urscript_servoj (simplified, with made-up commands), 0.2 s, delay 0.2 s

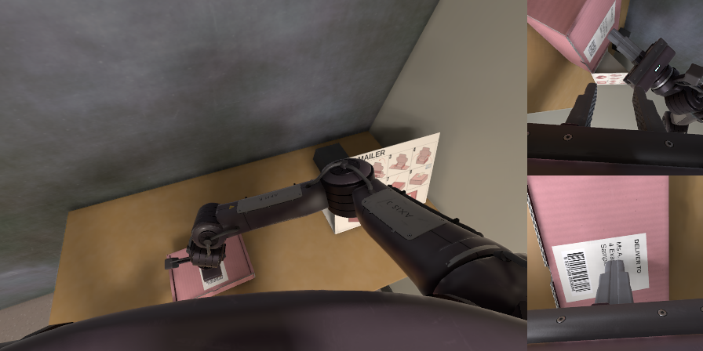R joints 61 -5 -107 85 -58 -34 -114, 297 156 103, 12 20 -97, 95 27 17, 0. L joints -20 72 -90 99 69 38 -26, 152 241 159, 70 -68 -21, 39 12 91, 42. Torso joints 924. Base. Camera 125 -1 804, 57 -4 -82, -7 -100 0
right: servoj([1.0628, -0.0892, -1.8756, 1.4823, -1.0189, -0.5906, -1.9895])
right: rq_move(255)
left: servoj([-0.3412, 1.2558, -1.5687, 1.7291, 1.2061, 0.6662, -0.4595])
left: rq_move(159)
set_torso([0.924])
set_base([0.000, 0.000, 0.0000])

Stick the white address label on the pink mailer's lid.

right: servoj([1.0393, -0.0974, -1.9091, 1.4423, -0.9682, -0.5896, -2.0226])
left: servoj([-0.3784, 1.2874, -1.5739, 1.7311, 1.2666, 0.6950, -0.4282])
left: rq_move(139)
